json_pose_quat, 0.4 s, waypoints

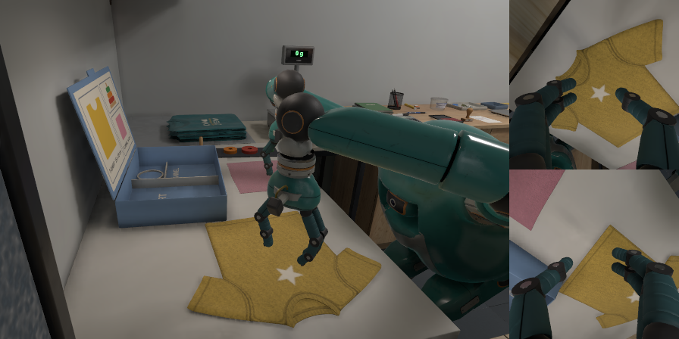R 486 -74 885, -1 0 -100, -69 73 1, 55, tips 0 -39 146, 12 33 147, -12 33 147. L 584 233 888, 0 1 -100, 69 -72 0, 55, tips 0 39 146, 12 -33 147, -12 -33 147. Base. Camera 777 671 1243, -25 -88 -40, -97 26 4
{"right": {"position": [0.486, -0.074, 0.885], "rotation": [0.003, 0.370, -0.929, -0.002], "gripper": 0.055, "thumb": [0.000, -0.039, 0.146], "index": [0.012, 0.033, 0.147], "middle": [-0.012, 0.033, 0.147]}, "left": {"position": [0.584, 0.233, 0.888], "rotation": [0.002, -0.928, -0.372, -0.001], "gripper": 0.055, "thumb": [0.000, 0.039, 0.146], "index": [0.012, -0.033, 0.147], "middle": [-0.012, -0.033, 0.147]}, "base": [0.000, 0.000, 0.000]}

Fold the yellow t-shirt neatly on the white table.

{"right": {"position": [0.532, -0.059, 0.879], "rotation": [-0.001, 0.494, -0.869, -0.001], "gripper": 0.047, "thumb": [0.000, -0.032, 0.146], "index": [0.012, 0.031, 0.147], "middle": [-0.012, 0.031, 0.147]}, "left": {"position": [0.596, 0.235, 0.877], "rotation": [0.002, -0.870, -0.493, 0.000], "gripper": 0.043, "thumb": [0.000, 0.032, 0.146], "index": [0.012, -0.030, 0.146], "middle": [-0.012, -0.030, 0.146]}}
